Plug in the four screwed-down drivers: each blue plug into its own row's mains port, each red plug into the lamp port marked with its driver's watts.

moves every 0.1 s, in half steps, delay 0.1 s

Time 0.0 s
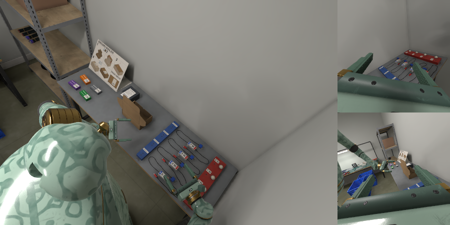C553 R542719336446506584584505553110e524712234 L482759409598507517513541410110e391693388

hold
E492498
E471494
E440487
E407480
E377473
E356468
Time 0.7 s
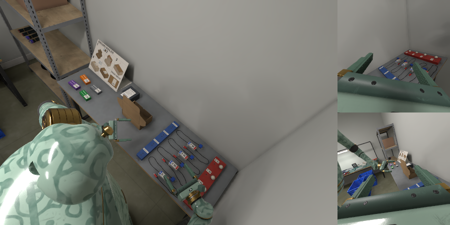C553 R542719336446506584584505553110e524712234 L482759409598507517513541410110e391693388

E345466
E346466
E357469
E379473
E409480
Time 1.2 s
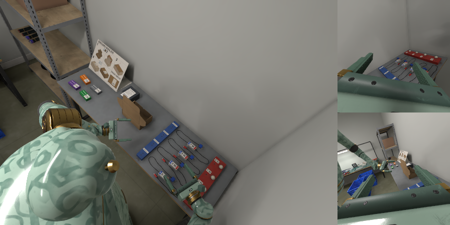C553 R542719336446506584584505553110e524712234 L482758409598507517513541410110e392693388

E445488
hold
hold
hold
hold
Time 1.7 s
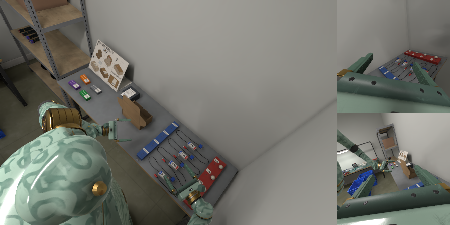C553 R542719336446506584584505553110e524712234 L482758409598507517513541410110e392693388

hold
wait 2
B501504506
B503512516
B505522528
B507530538
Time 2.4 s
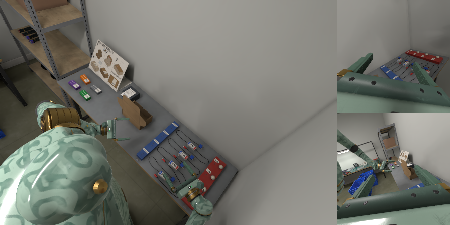C553 R539719343443506582582505557110e525712241 L477758413597507521516541410110e386693389

R496500510 B508537548
B509544556
B510549562
L498498499 B511552566
B510553569
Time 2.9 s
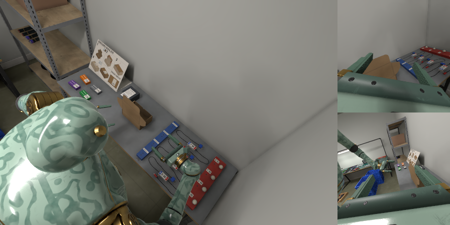C553 R518719382428506569569505572110e526712279 L443758438591507540534541415110e360693396

B510554569
B510553567
B510549563
B509544557
B508538549
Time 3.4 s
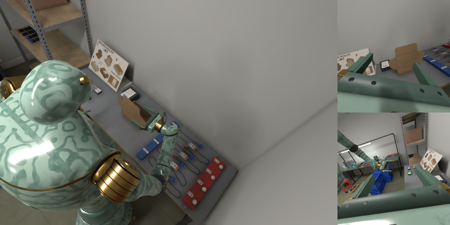C553 R484719420414506550550505586110e517712321 L398759457579507560553541426110e328693396

B507531540
B505522529
B503514518
hold
hold
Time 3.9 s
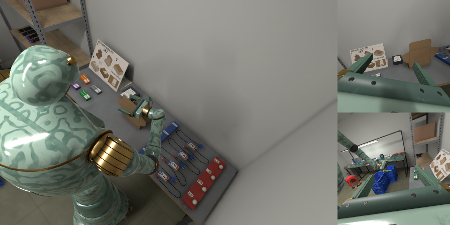C553 R469719432409506542542505591110e510712337 L379759461573507568560541431110e315693394

hold
hold
hold
hold
hold
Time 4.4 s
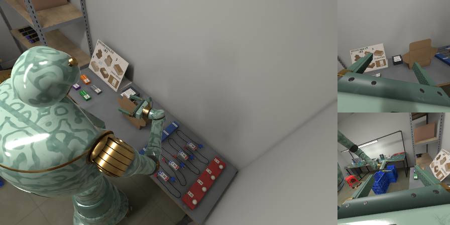C553 R469719432409506542542505591110e510712337 L380759461573507568560541431110e315693394

hold
R495510489493492489460 L486460516
R490522483487484476460 L467424536
R491528479484482470460 L459406547
R497532477484482468473 L459406547
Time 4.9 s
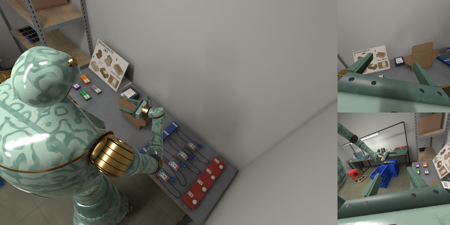C553 R468723429408521533535506593062e515710338 L375746467573508568560541431110e309682398

R506534475482484467500 L461404547
R512536473482486467500 L462404543
R516534474484488470500 L466410540
R520532474486490472500 L471420536
R526532473486492472500e516488500 L475424537500500498500e567372632
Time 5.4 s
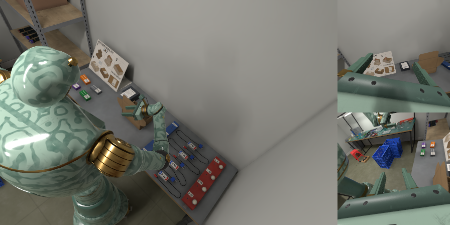C553 R471732422415550517526511596044e523703341 L364723477573508568559541431110e306653416

R532534472484492470500e524480501 L474418543e576384609
R541538469482494467500 L458400553e562392563
R549538464483496465500 L457400547
R552536461483496465500 L456400544
R558532461483498465500 L456402544
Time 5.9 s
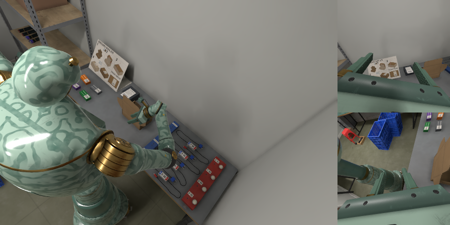C553 R482742414433574504526518595044e530698340 L356700489574508567559540430110e323626434

R564532462483500463500 L457404547e545434512
R570530461483502463500 L459404547e545440510
R574528460483502465500 L461402547e538450505
R579524456483504465500 L459402547e531456498
R581520455483506463500 L458402545e527464498
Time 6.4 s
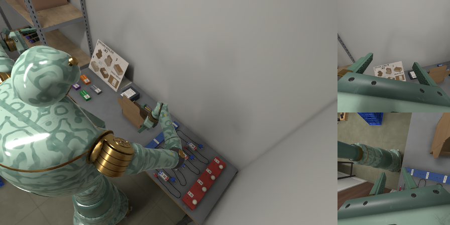C553 R500750404459591492534523591044e537691338 L345676501574508567559540430110e333611435

R585514453485506464500 L458404545
R570510461488506470500 L467422536
R537504479 L483458520
hold
R500500500
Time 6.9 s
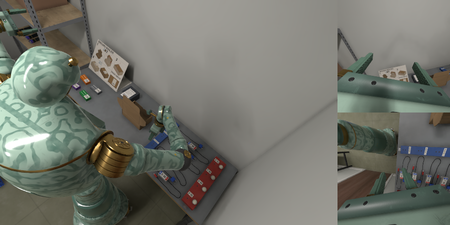C553 R514752397477596486542523588044e542686335 L339661508573508567559541431110e337607435

R498500500500500498500
hold
hold
R502500498
R511500493497500495500
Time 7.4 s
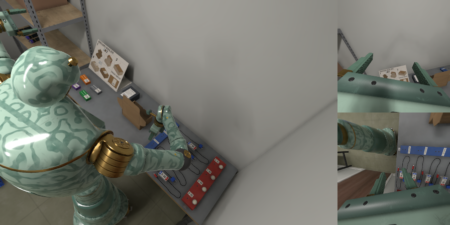C553 R514752397478597486542522588044e542686335 L339661508573507568560541431110e336607435

R530500486494502487500
R552500475491504477500e521466497
R576500460490508466500e529450494
R596496447489510460500e534438488
R610492432488514456500e535434483
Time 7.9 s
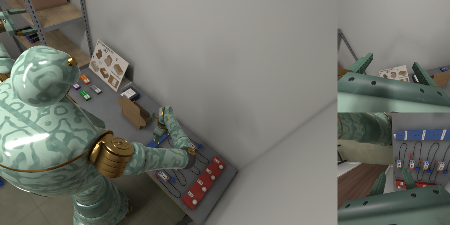C553 R529752389500598480551518584044e547677333 L339661508573507568560541431110e336607435

R616486421486516456500e533430478
R615482415488518458500e528434474
R607478414489520462500e522440469
R590480419490520466500e517452468
R568482431493516475500e512462473
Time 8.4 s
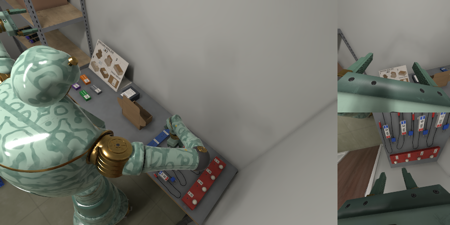C553 R557748368529590468568504573044e554661326 L339661508573507568560541431110e336607435

R545486450494510483500e508470485 L500498500
R524492473497506492500
R507498491499502496500
hold
hold
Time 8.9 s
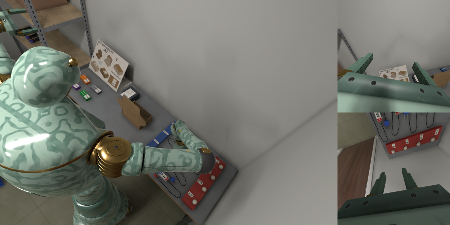C553 R564747362535587464572500569044e555657323 L339661508573507568560541431110e337607435

hold
L500500498
R500504500 L500506498
R500512500e500514502 L500512500e485510490
R498520500e500524500 L498520500e480520485
R498528500e500532498 L498528500e482528485
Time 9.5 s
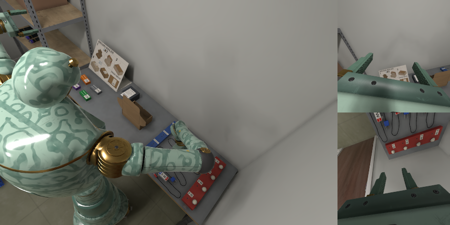C553 R563749362535587464572500569044e555659323 L339663508573507568560541431110e334609433

R500534500e500536500 L498536498e484536488
R500544498e500544500 L500542498e484542488
R500550498e500548502 L500550500e483548490
R500556498e499550504 L500554500e481552491
R500550500e500548502 L500548500e487548492
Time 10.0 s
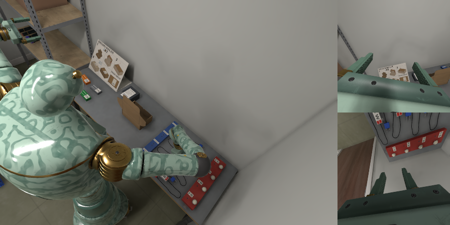C553 R564761361535587464572500569044e555671324 L339675508573507568560541431110e330620430

R498546500e500548500 L500544498e491546493
R500544500e500546500 L500546498e493546495
R500542500e500544500 L500544498e493544495
R500542500e500542500 L500542500e493544495
R500544500e500544500 L498542500e493544495
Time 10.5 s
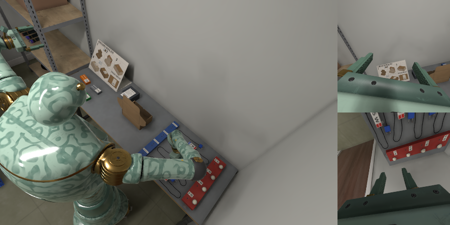C553 R563773362535587464572500569044e555683324 L339687508573507568560541431110e328632429

R500542500e500544500 L498542500e495544495
R500538500e502542500 L500540500e497542495
R500542498e502544500 L500542500e497544495
R500546498e502548500 L500546498e494546497
R500546498e502546500 L500544498e494544497
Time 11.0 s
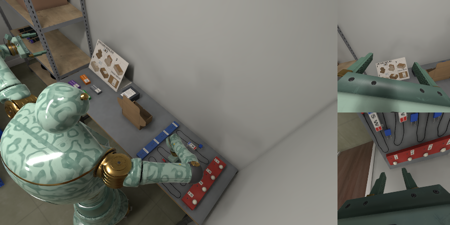C553 R563784362535587464572500569044e556694324 L339699508573507568560541431110e326644428

R500542500e502542502 L500542500e496542497
R500540500e502542500 L500540500e498542498
R500542500e502546500 L500544500e496544497
R500542498e502544500 L500542500e496544497
R500544498e502544502 L500544500e496544497
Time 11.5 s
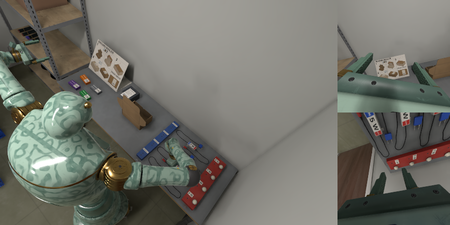C553 R563796362535587464572500569044e556705324 L339710508573507568560541431110e325655427

R500542500e502544502 L500542498e498542498
R498544500e502546502 L500542498e498542500
R500540500e502544500 L500540500e498540500
R500538498e502540500 L500538500e498540500
R500538500e504540503 L498538500e498540498
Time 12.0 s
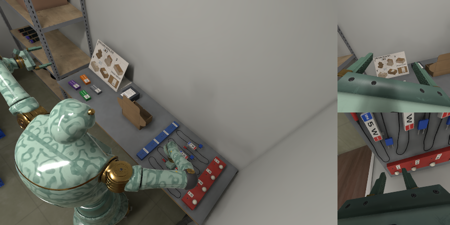C553 R564807362535587464572500569044e557717324 L339721508573507568560541431110e325666427

R498544500e504546503 L498544500e498544500
R498544500e504546501 L500544500e498544500
R500542500e504544501 L500542500e500542500
R502542500e504544501 L500542498e500542500
R500544498e504546501 L500544498e498542500
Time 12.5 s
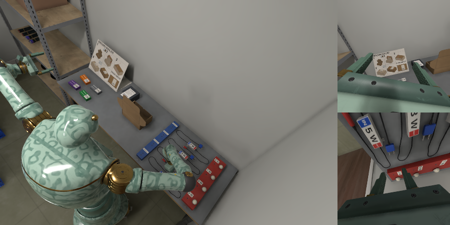C553 R563818362535587464572500569044e558728324 L339732508573507568560541431110e324677427

R500540500e504544501 L500540500e498540500
R500538500e504542501 L500538500e498540500
R500536500e504540501 L500536498e500538498
R500532498e506538497 L498532498e502534498
R500524498e505532497 L500522498e502526498
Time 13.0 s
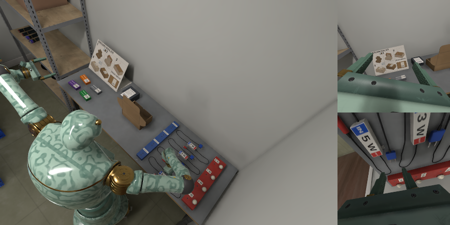C553 R563828362535587464572500569044e559739323 L339742508573507568560541431110e324687427

R500514500e502520498 L500514498e501518496
R500506500e500510500 Le497508495
hold
hold
hold
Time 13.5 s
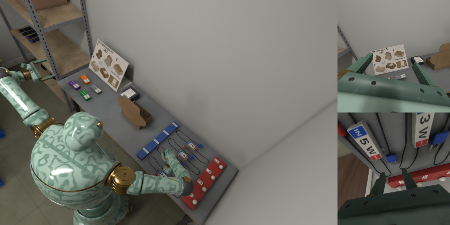C553 R563830362535587464572500569044e559741323 L339744508573507568560541431110e324689426

hold
R498528502
R495554503500502500500
R497560504
R500546502
R500528500
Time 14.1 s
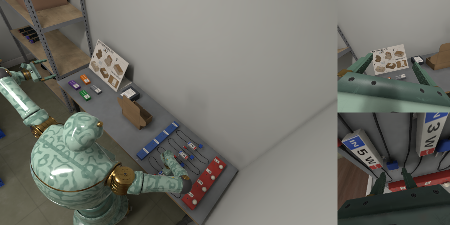C553 R563839362534586463573500568044e558747327 L339744508573507568560541431110e324689426

R500514500
hold
hold
R500502498500500500460
R500502498500500500460
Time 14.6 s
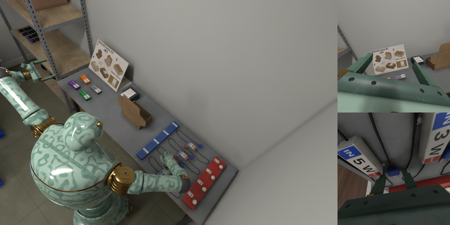C553 R563842362534587464573500569044e557748328 L339744508573507568560541431110e324689426

R500500498500500500460
R500500500500500500490
R500500500500500500490
R498500500500500500490
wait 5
R500468500505500507500
R497436504513500512500
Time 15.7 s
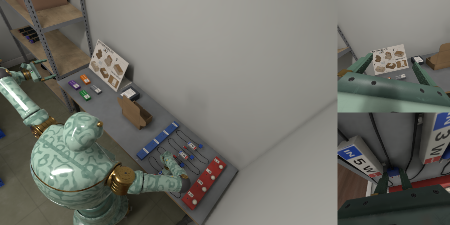C553 R563840362533587464573500569030e558747326 L339744508573507568560541431110e324689426

R488414516520500519500
R473410535523498523500
R460414553525498526500
R453422566524500528500
R450426570526500528500
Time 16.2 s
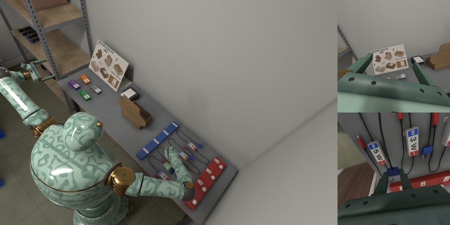C553 R555818372515597483572501569030e560737316 L339744508573507568560541431110e324689426

R450426570526498528500
R450426568528498528500
R450428570528498528500
R450428570526498528500
R446430569526498528500
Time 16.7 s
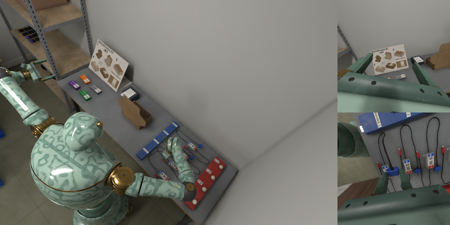C553 R542800390491599507570502571030e560734316 L339744508573507568560541431110e324689426

R440436569527500526500
R434444568529500526500
R429452565528498528500
R423460564528498528500
R419466562526498528500e501510522
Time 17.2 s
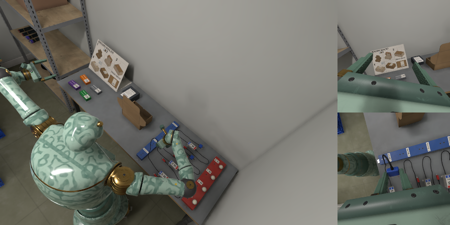C553 R525786407467590529569502572030e560735321 L339744508573507568560541431110e324689426

R415476557526498528500e499518524
R422506542529498526500
R434544521529500526500
R456576494528500528500
R473596474526498528500
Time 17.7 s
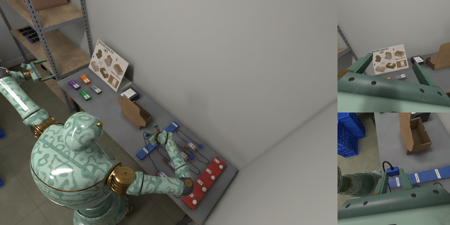C553 R507791415447570548568501573030e559744321 L339744508573507568560541431110e324689426

R485606466526498528500
R487608466525498526500
R490608466518500517500
R490604468509500507500
R497582475504500503500
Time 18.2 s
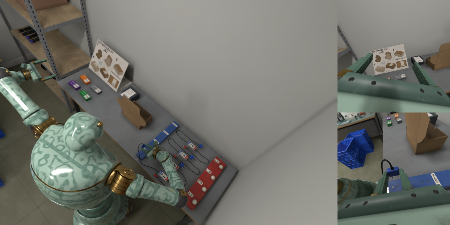C553 R504818407436550558567501574030e553760311 L339744508573507568560541431110e324689426

R504556484
R505528493
hold
hold
hold
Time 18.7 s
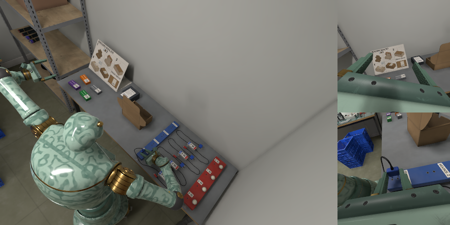C553 R504825405436550558567500574030e551764310 L339744508573507568560541431110e324689426

hold
R499508496
R497514494
R497516495
R496516497
R498516500
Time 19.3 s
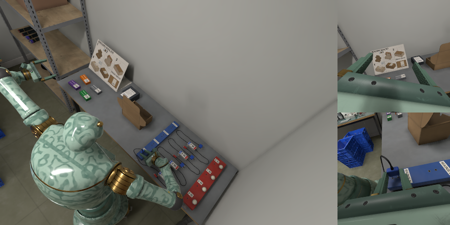C553 R504828405436550558567500574030e550765310 L339744508573507568560541431110e324689426

R500514500
R500508500
hold
R500506498500500498500
hold
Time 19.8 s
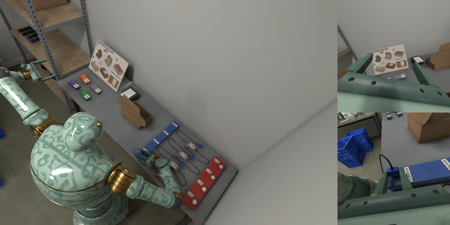C553 R504830405436550558567500574030e549766310 L339744508573507568560541431110e324689426

hold
R500512500
R500520500498500498500
R500526500496500497500
R500526500
